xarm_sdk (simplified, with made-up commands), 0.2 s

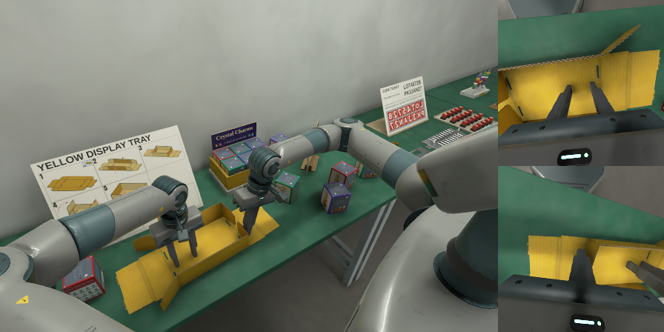R 503 -81 823, 4 24 -97, 16 96 24, 0. L 568 108 815, 0 0 -100, 16 99 0, 46. Base. Camera 114 292 1503, 56 -56 -61, -70 -71 0
right.set_servo_cartesian([503.1, -81.3, 823.4, 166.1, -0.1, 170.3])
right.set_gripper_position(0)
left.set_servo_cartesian([568.1, 108.2, 814.7, 180.0, -0.1, 170.8])
left.set_gripper_position(304)
base.move(0.0, 0.0, 0.0)

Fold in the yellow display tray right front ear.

right.set_servo_cartesian([509.8, -40.3, 823.6, 166.0, 0.1, 170.3])
left.set_servo_cartesian([568.1, 108.3, 802.9, 180.1, -0.2, 170.8])
